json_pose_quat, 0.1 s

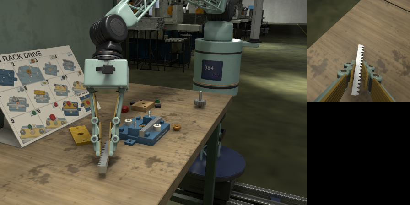R 1248 -25 48, 43 21 -88, 45 -90 1, 19. Base. Camera 1849 387 401, -87 -39 -30, -41 91 1
{"arm": {"position": [1.248, -0.025, 0.048], "rotation": [0.054, -0.944, -0.223, -0.239], "gripper": 0.019}, "base": [0.000, 0.000, 0.000]}

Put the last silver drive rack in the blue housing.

{"arm": {"position": [1.211, -0.052, 0.068], "rotation": [0.057, -0.941, -0.239, -0.234], "gripper": 0.009}}
